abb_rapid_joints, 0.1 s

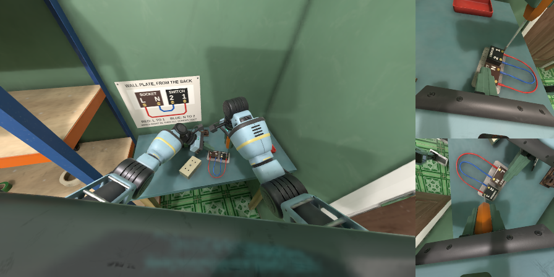R joints 53 -9 -25 70 11 -112 -100, 522 -49 948, 6 0 -100, 78 62 4, 23. L joints 54 3 -26 36 76 -71 -89, 564 33 844, 5 -80 -60, -100 -6 0, 0. Torso joints 519. Base. Head 6 47. Camera 86 8 1443, 68 7 -73, 10 -100 0
T_ROB_R: MoveAbsJ [52.6,-9.2,-25.1,70.3,11.1,-112.4,-99.7], vmax, fine, tool0;
T_ROB_R: g_MoveTo 22.9;
T_ROB_L: MoveAbsJ [53.5,2.7,-26.1,35.7,75.6,-70.9,-89.2], vmax, fine, tool0;
T_ROB_L: g_MoveTo 0.0;
Set_torso [519.4];
Set_base [0.0,0.0,0.0];
Set_head [5.7,47.1];

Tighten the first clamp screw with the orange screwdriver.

T_ROB_R: MoveAbsJ [54.3,-5.6,-30.4,70.9,18.4,-111.5,-119.5], vmax, fine, tool0;
T_ROB_R: g_MoveTo 0.0;
T_ROB_L: MoveAbsJ [53.6,2.6,-26.3,35.1,75.2,-70.7,-89.3], vmax, fine, tool0;
Set_base [0.2,0.0,0.0];
